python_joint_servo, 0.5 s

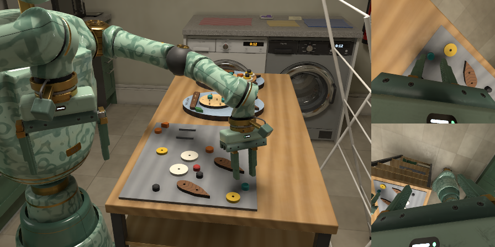R joints 128 52 -103 99 -112 121 -135, 481 -284 267, 1 0 -100, -65 -76 0, 110. L joints 89 12 -83 47 109 -89 18, 668 103 59, 16 -16 -97, -67 -74 1, 36. Torso joints 306. Base. Camera 912 -630 594, -44 77 -45, 87 49 -2
right.servo_j([2.234, 0.904, -1.791, 1.721, -1.959, 2.112, -2.359])
right.gripper.move(0.110)
left.servo_j([1.560, 0.203, -1.452, 0.812, 1.898, -1.549, 0.312])
left.gripper.move(0.036)
torso.move(0.306)
base.move(0.000, 0.000, 0.000)

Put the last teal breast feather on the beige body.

left.servo_j([1.559, 0.206, -1.451, 0.813, 1.897, -1.549, 0.310])
